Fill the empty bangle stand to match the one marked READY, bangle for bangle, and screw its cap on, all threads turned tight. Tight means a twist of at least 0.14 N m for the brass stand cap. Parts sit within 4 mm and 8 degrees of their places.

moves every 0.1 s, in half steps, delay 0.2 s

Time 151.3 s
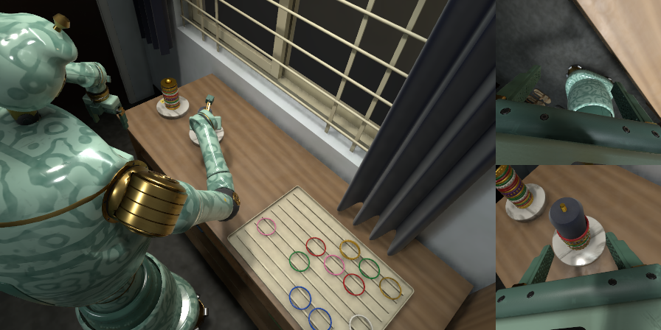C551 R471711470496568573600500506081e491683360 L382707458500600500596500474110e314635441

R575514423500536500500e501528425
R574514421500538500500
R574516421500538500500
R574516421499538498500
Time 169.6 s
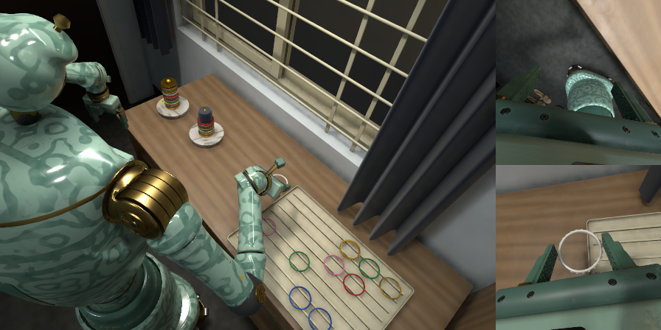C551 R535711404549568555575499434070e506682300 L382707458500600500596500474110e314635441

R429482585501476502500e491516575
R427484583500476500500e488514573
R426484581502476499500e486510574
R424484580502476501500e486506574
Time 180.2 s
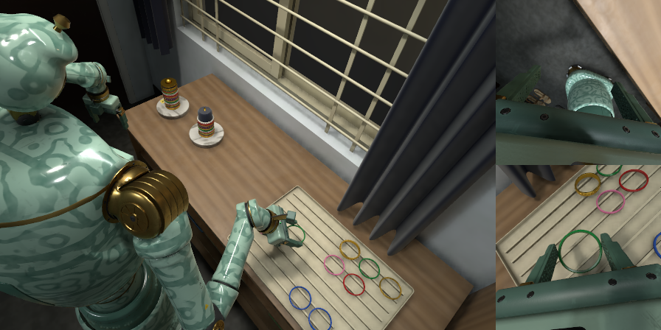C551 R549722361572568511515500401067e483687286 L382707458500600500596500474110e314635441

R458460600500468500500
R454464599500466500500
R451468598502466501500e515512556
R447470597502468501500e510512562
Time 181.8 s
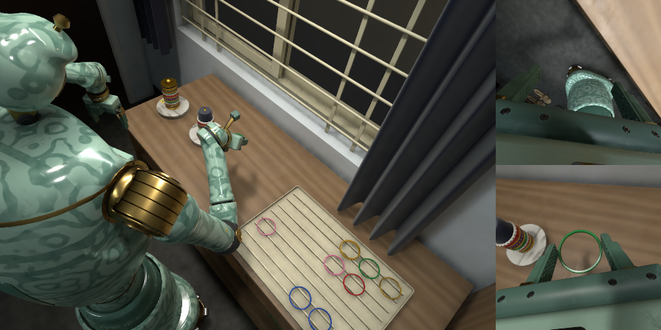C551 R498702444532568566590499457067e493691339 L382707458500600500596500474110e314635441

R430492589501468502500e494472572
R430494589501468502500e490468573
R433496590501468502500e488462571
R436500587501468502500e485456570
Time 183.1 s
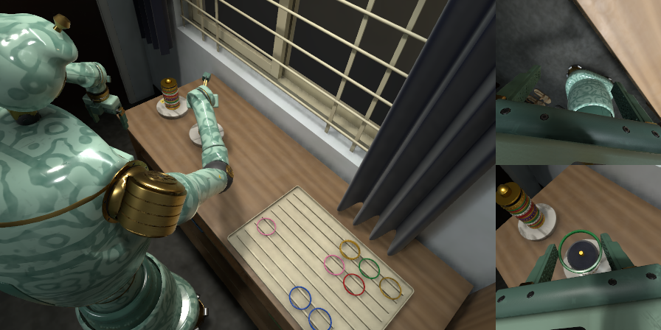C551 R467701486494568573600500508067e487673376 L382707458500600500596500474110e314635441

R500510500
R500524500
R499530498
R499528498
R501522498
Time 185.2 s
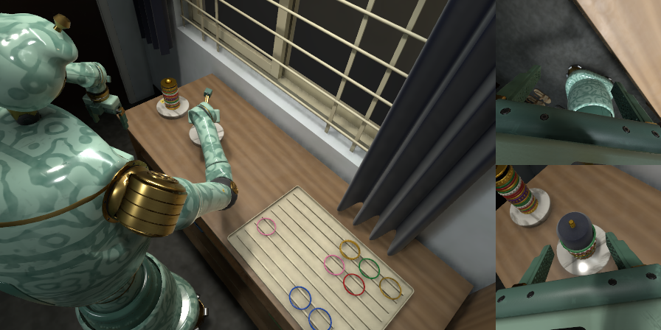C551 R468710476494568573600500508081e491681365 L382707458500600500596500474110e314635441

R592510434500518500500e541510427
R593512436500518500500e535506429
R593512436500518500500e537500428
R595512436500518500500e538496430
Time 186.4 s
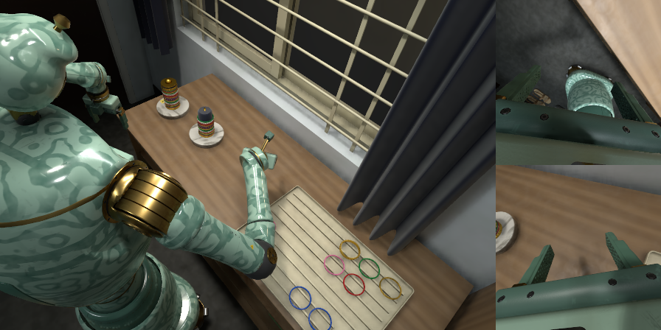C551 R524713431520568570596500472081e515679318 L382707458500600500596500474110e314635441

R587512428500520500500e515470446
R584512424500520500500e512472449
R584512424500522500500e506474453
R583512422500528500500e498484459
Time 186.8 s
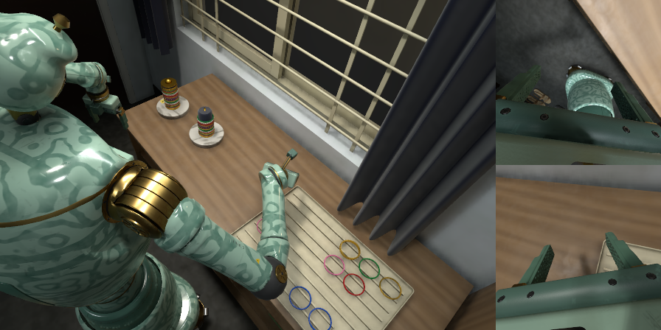C551 R545717413531568566590500457081e519673306 L382707458500600500596500474110e314635441

R582514419498534499500e491494465
R582514417498538499500e486500471
R580514417500538500500e483504475
R577514416500538500500e484506479
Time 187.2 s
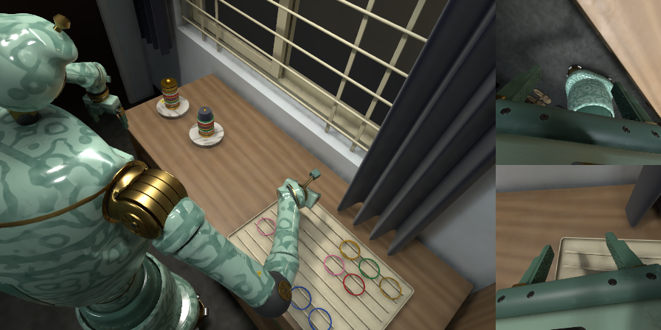C551 R564719396544568558580500439081e519669296 L382707458500600500596500474110e314635441

R576514412499538498500e485508483
R576512412499538498500e484510488
R574514410500538500500e486510493
R571514409498538501500e489510499
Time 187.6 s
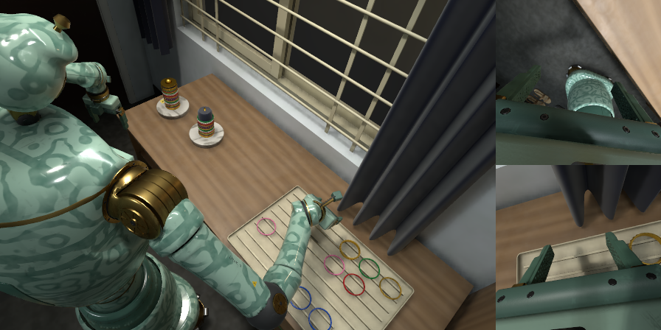C551 R579722380557568546562501422081e516669291 L382707458500600500596500474110e314635441

R571514409498538501500
R571514409500538500500
R569514410500538500500
R569514410498538501500
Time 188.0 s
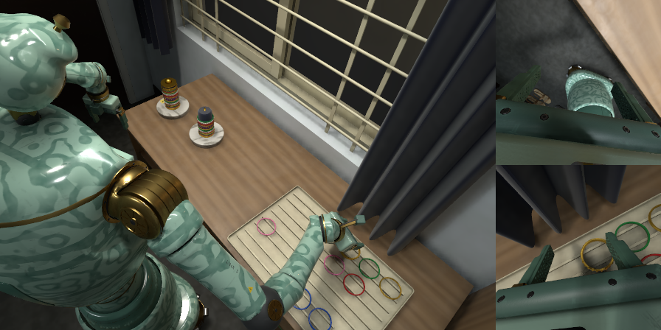C551 R597725358568568526535500406081e514670290 L382707458500600500596500474110e314635441

R569512410498538499500e511508532
R568512412499538498500e513508540
R561514418500536500500
R546512438500526500500
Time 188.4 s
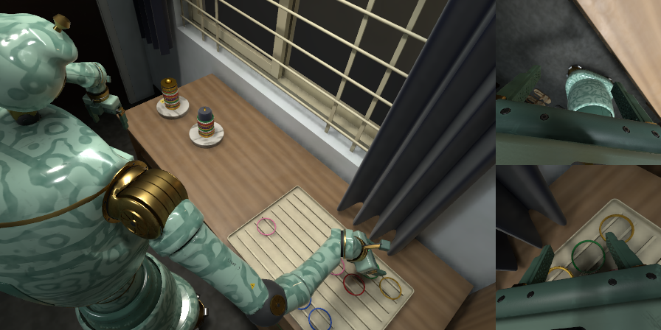C551 R613728337573568505507500400081e517670294 L382707458500600500596500474110e314635441

R527506462498516501500
R512502482498510501500
hold
hold
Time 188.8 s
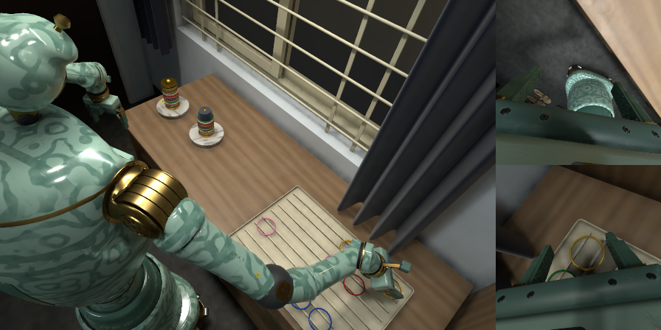C551 R623730324573568492489501401081e521669302 L382707458500600500596500474110e314635441

hold
R499508498
R499518498
R499530498
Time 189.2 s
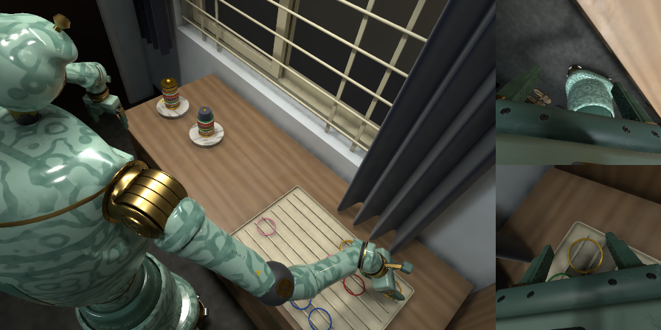C551 R624730323572568489486500401081e521669303 L382707458500600500596500474110e314635441

R497538497
R498534499
R500522500
R500512500
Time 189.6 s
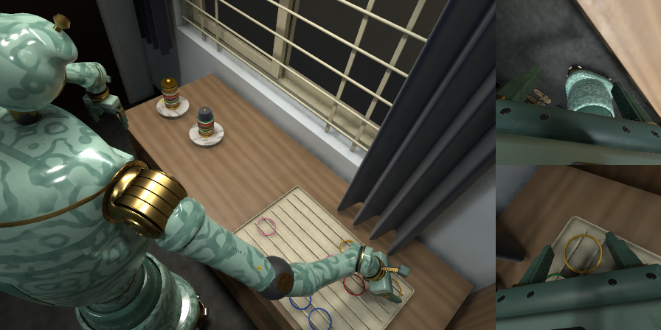C551 R624736322572568489486500401081e521670307 L382707458500600500596500474110e314635441

R498508499
hold
R500500500
R500498500500500500484
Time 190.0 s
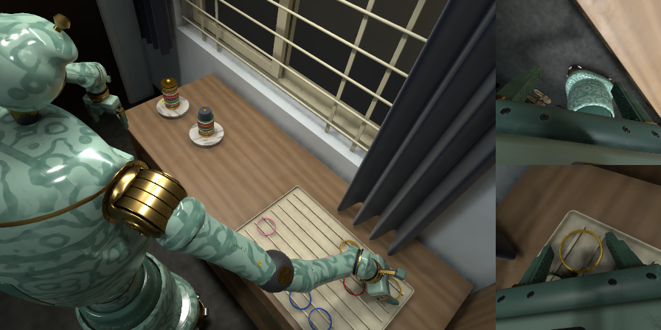C551 R624740322572568489486500401081e522671310 L382707458500600500596500474110e314635441

hold
hold
R500500500500500500497
R500498500
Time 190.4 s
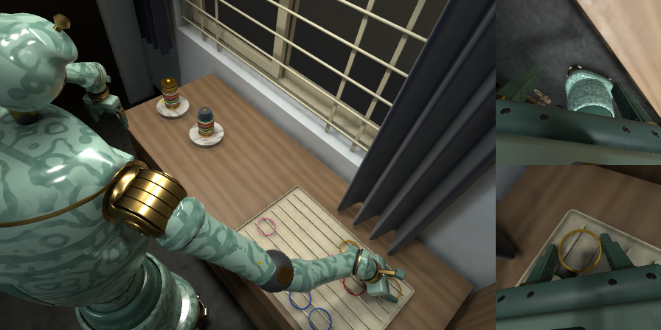C551 R624740322572568489486500401067e522671310 L382707458500600500596500474110e314635441

R500484500500496500500
R499466502500492500500
R484448517500486500500
R464440536502480499500e478494423
R443454558502476499500
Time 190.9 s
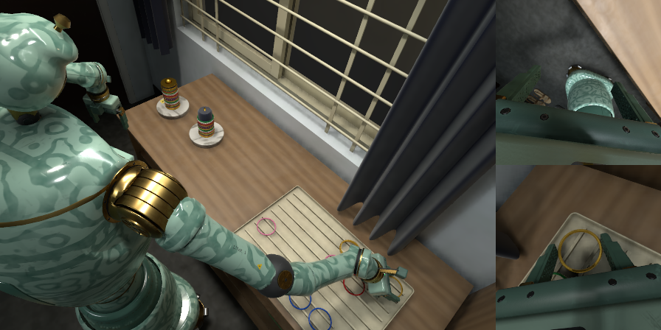C551 R624737322573568491488499401067e521670306 L382707458500600500596500474110e314635441

R432472572500476500500
R428482579500476500500
R426484579500476500500e476512479
R423484578500476500500e478512485
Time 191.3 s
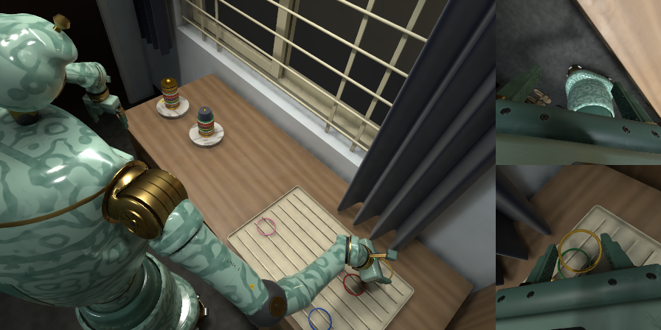C551 R613727334573568504505500400067e516670292 L382707458500600500596500474110e314635441

R426484579501476502500e483510490
R426484579501476502500
R424484580500476500500
R424484580502476499500
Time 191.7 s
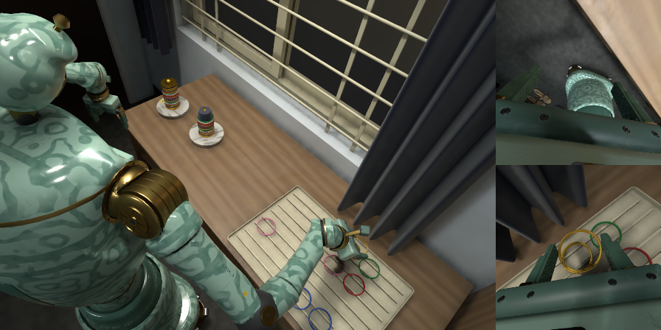C551 R596723352571568516523500403067e511672288 L382707458500600500596500474110e314635441

R424484580502474501500e492512510
R424484580501474502500
R424484580500476500500
R424484580500476500500
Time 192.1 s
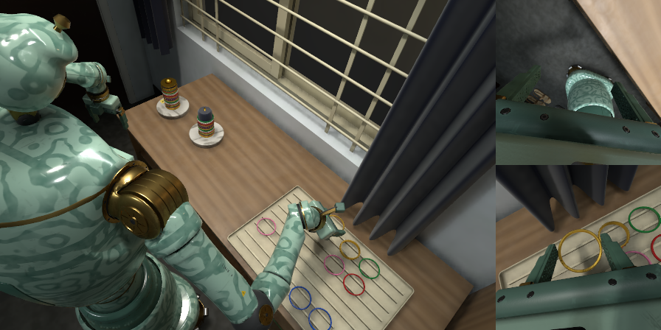C551 R580720369567568529540500408067e509675289 L382707458500600500596500474110e314635441

R424484580500476500500e499516529
R426482579500476500500e498520533
R425482577502474501500e497518538
R423484578501474502500
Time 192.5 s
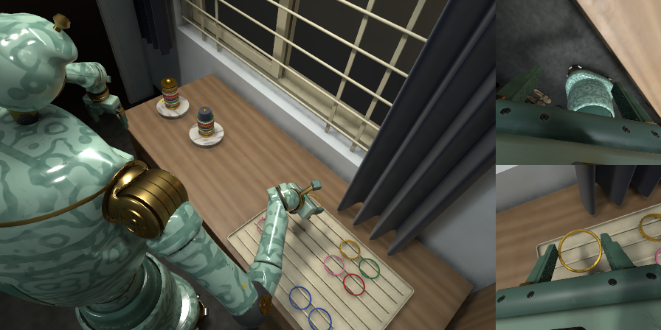C551 R563716387561568541556499417067e509678295 L382707458500600500596500474110e314635441

R423482578500476500500
R423482578500476500500
R423482578502476501500e493518553
R423484578502476501500e488520557
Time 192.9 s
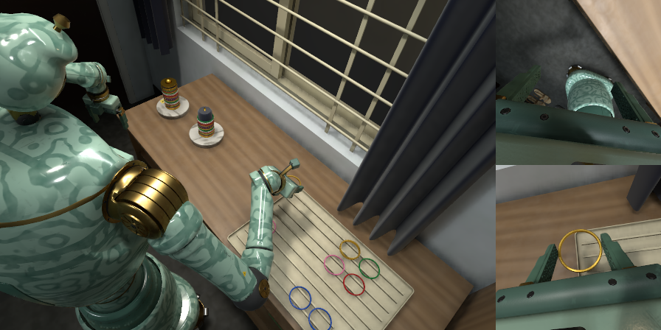C551 R546713404552568551570499429067e509682305 L382707458500600500596500474110e314635441

R425484577500476500500e489516561
R425482577500474500500e490512565
R423482576501474502500e488508565
R423482576501476502500e484506566
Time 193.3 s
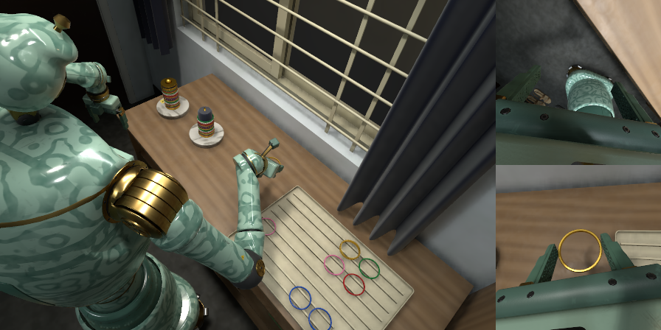C551 R530709422542568560582500443067e507686318 L382707458500600500596500474110e314635441

R425482576500476500500e483502569
R423482576500476500500
R423482576502476499500
R425482576502476501500
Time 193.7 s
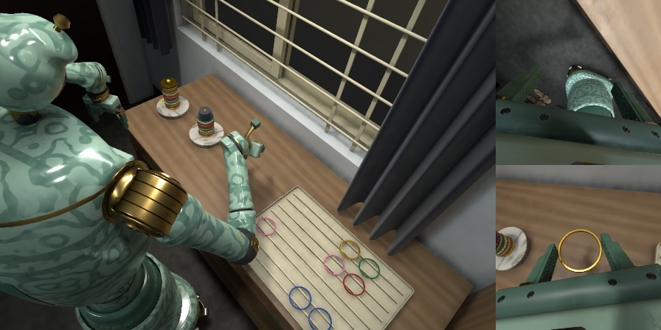C551 R515706437531568566590500457067e503687333 L382707458500600500596500474110e314635441

R425482576501476502500e477488570
R423484576500476500500e471486572
R423488576500476500500e473482571
R423492576501476502500e473476569
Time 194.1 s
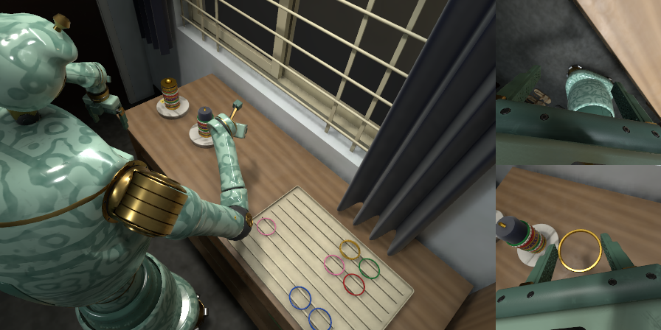C551 R496702456517568571597500477067e499685349 L382707458500600500596500474110e314635441

R425494576501476502500e470472566
R426496573502476499500
R428500566502478499500
R447502551501484502500
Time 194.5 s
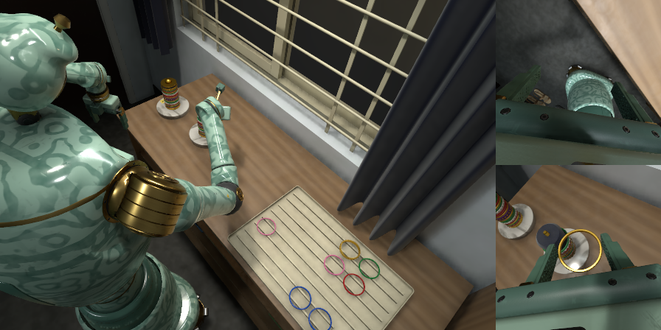C551 R479700474504569573600500495067e493680365 L382707458500600500596500474110e314635441

R469502531501490502500
R485500512
hold
R502500499
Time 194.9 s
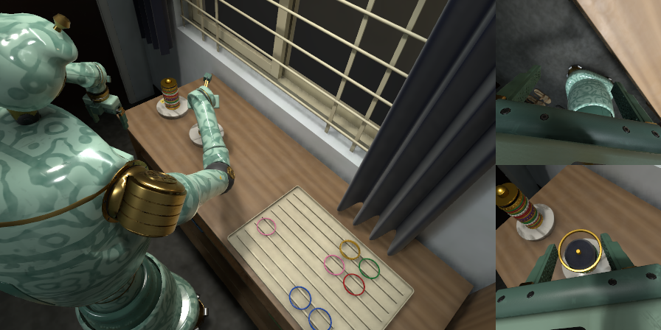C551 R468701485495568573600500507067e487673376 L382707458500600500596500474110e314635441

hold
R502502499
R499510498
R499520496
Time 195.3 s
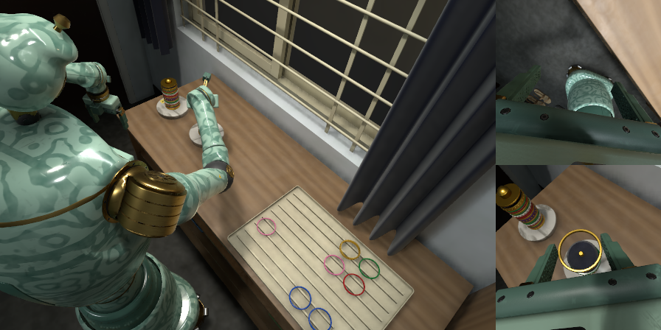C551 R467701486494568573600500508067e487673376 L382707458500600500596500474110e314635441

R501528496
R501530498
R499524498500498500500
R499518498
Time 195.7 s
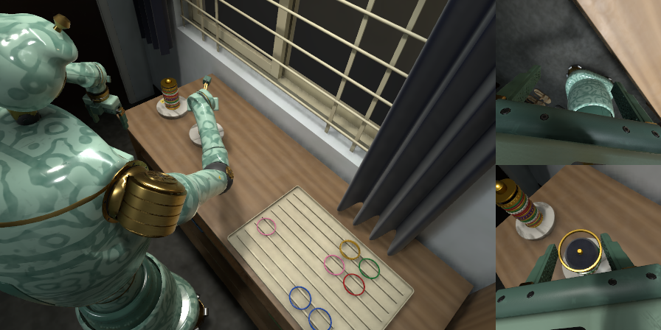C551 R467704486494568573600500508067e487674375 L382707458500600500596500474110e314635441

R499518498
R499522498
R500524500
R500524500500500500514
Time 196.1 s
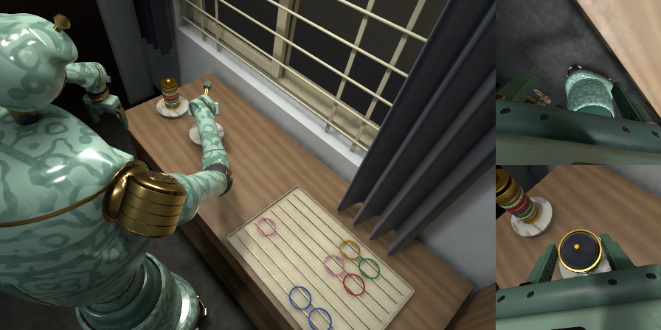C551 R467710485494568573600500508067e486675375 L382707458500600500596500474110e314635441

R499514498
hold
hold
R501498496
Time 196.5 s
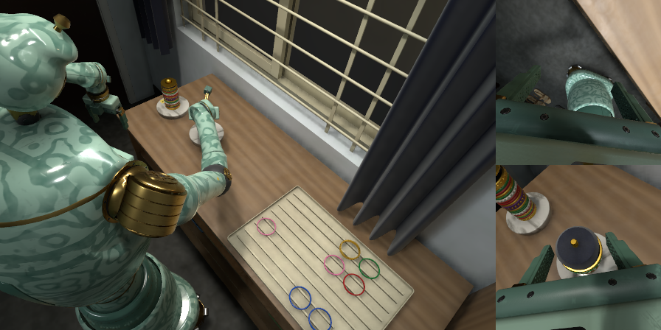C551 R467714485494568573600500509081e485675375 L382707458500600500596500474110e314635441

R502490485e502512485
R504478468
R508464442
R515456422500502500500
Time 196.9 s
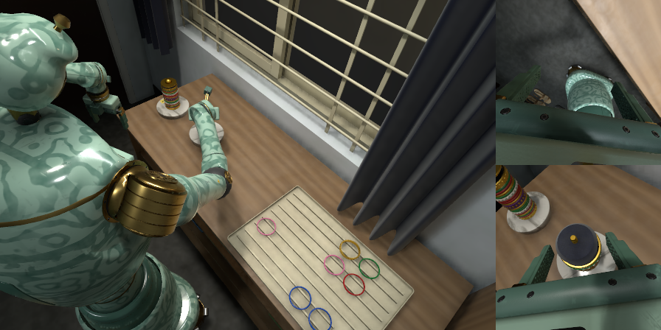C551 R467713483494568573600500508081e486677373 L382707458500600500596500474110e314635441

R535470412500508500500
R555488411500516500500e535530421
R568504412500522500500e526530417
R575512414500528500500
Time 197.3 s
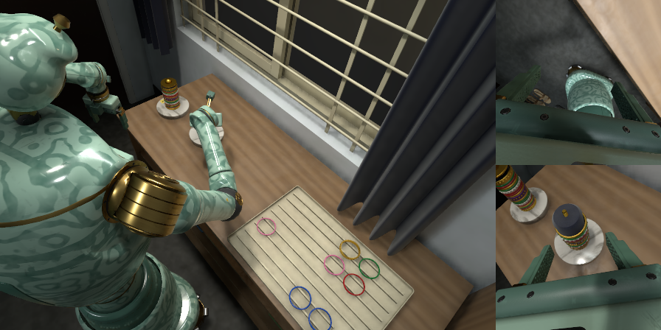C551 R473706466497568573600500504081e493683360 L382707458500600500596500474110e314635441

R579516415500532500500
R579516415498532501500
R579516415498532499500e508512419
R579516413499532498500
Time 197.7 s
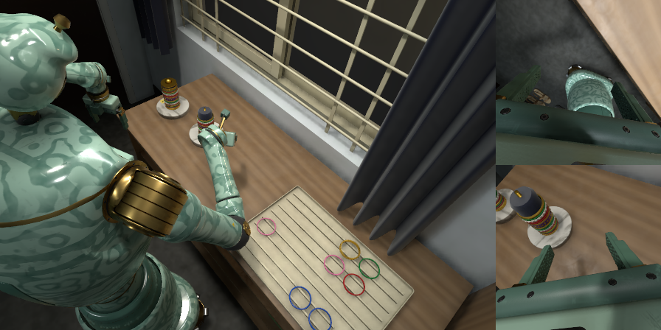C551 R489709447512568572599501483081e499688341 L382707458500600500596500474110e314635441

R579516413500534500500
R579516413500534500500
R581516413499532498500e503494425
R579516413499532498500e500492428
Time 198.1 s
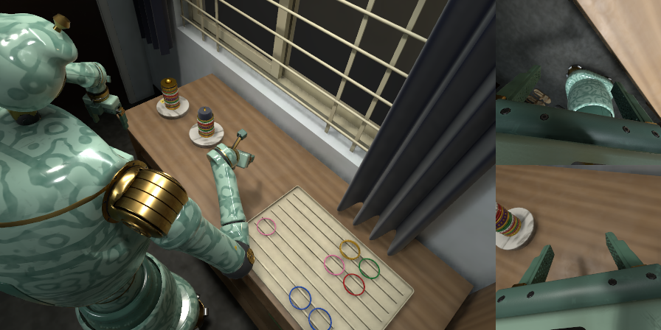C551 R504711430527568568593501463081e501689324 L382707458500600500596500474110e314635441

R579516413500532500500e499488432
R581516413500534500500
R581516413500534500500
R578516411498532499500
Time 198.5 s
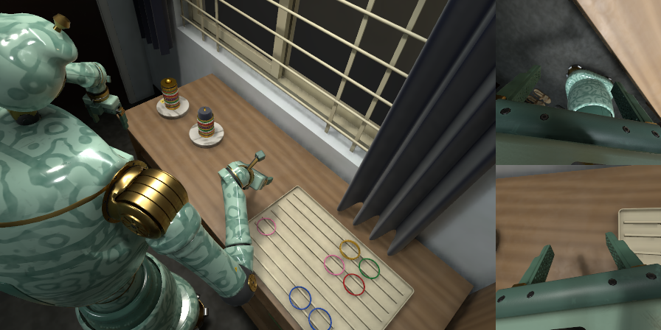C551 R523715409544568559580501439081e502687307 L382707458500600500596500474110e314635441

R578516411498532499500e493484448
R578516411500534500500
R578516411500534500500
R578516411499534498500
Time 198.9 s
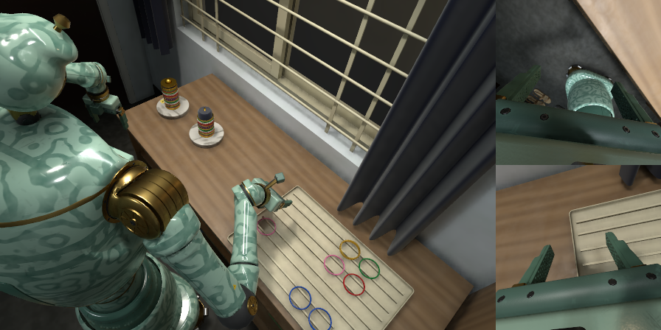C551 R538718392555568548565500424081e501683294 L382707458500600500596500474110e314635441

R578516411499532498500e490488470
R578514411500532500500e489490474
R578516411500534500500
R578516411498534501500
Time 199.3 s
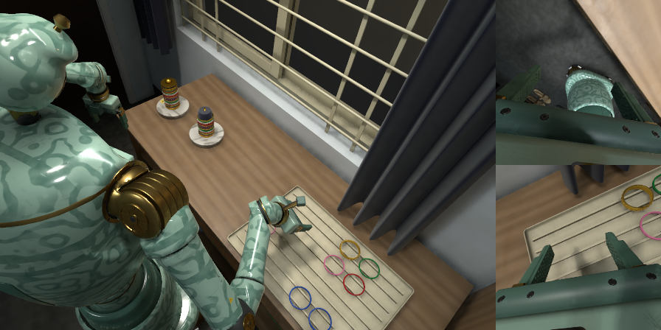C551 R557722371566568531542500409081e500679285 L382707458500600500596500474110e314635441

R576516410498534501500
R576516410500532500500
R576516410500532500500e502500499
R576514412499532498500
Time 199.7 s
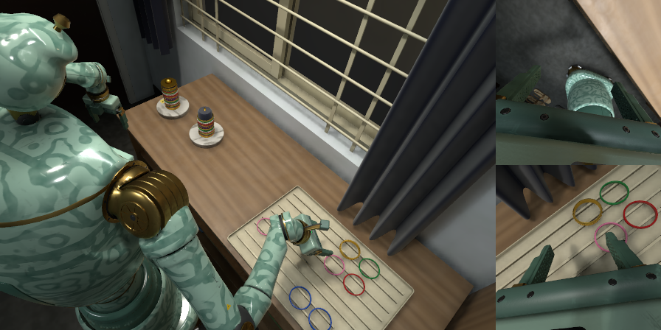C551 R573726352572568514519500402081e500677282 L382707458500600500596500474110e314635441

R573514415499532498500
R568514420500530500500
R550510439500524500500
R533506460500516500500
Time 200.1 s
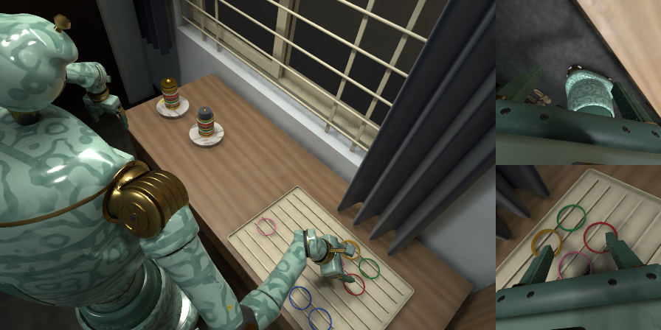C551 R588728335573568499498500400081e501676282 L382707458500600500596500474110e314635441

R515502479
R504500493
hold
hold
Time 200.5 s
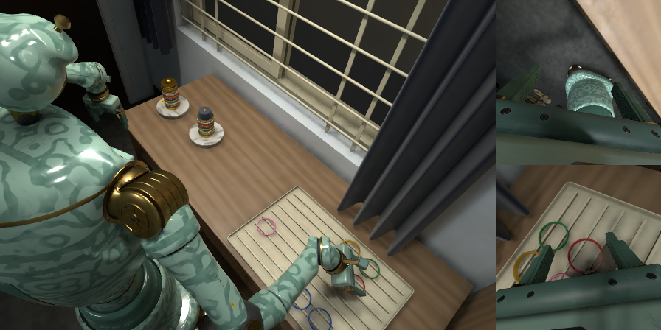C551 R596730325572568490486501401081e504675284 L382707458500600500596500474110e314635441

R500508500
R498518499
R497530497
R497538497
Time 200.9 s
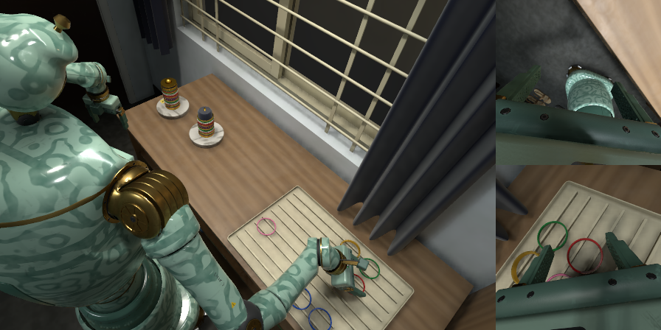C551 R596731325573568490486500401081e504675284 L382707458500600500596500474110e314635441

R498534499
R500524500
R500514500
R499506498
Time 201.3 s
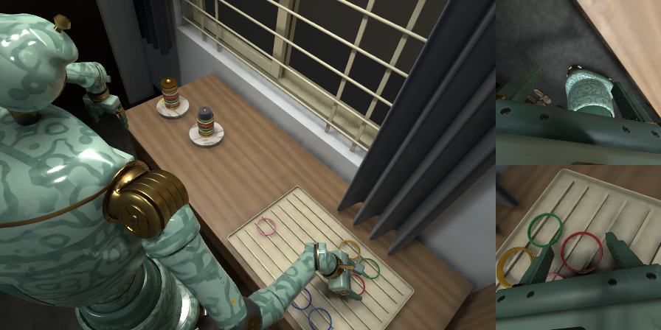C551 R596739325573568490486500401081e504677286 L382707458500600500596500474110e314635441

hold
hold
R500500500500500500484
hold
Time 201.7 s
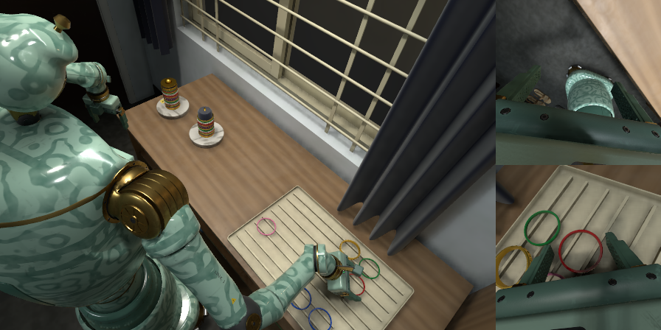C551 R596740325573568490486500401081e504678287 L382707458500600500596500474110e314635441

hold
R498498501500500500497
R498496501
R500484500500496500500
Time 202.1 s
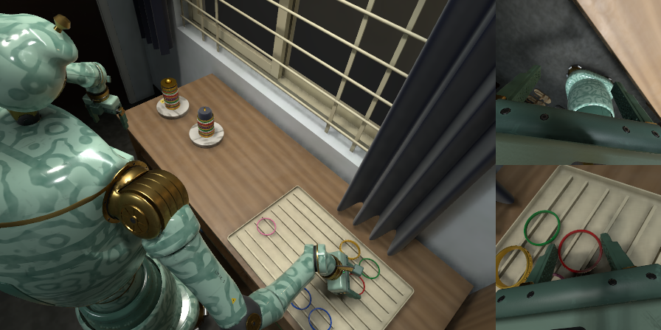C551 R596740325573568490486500401067e504678287 L382707458500600500596500474110e314635441

R499466502500492500500
R483448521500486500500e496482470
R466440544500478500500e492482469
R451452565500474500500e491490480
